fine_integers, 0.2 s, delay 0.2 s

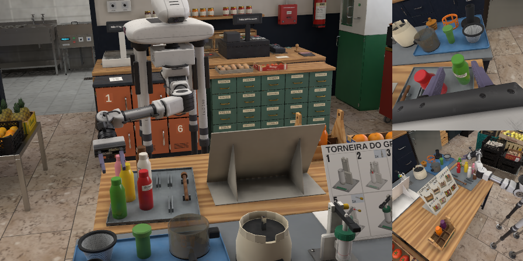R 938 -345 170, 86 8 -50, 10 -100 0, 58. Base. Camera 2371 -331 776, -93 18 -33, 21 98 -4
93806,-34490,16977,-26784,-1313,-15445,5753,0,0,0

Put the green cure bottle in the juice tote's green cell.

97504,-34142,14806,-26703,-1275,-15533,4853,9,0,0
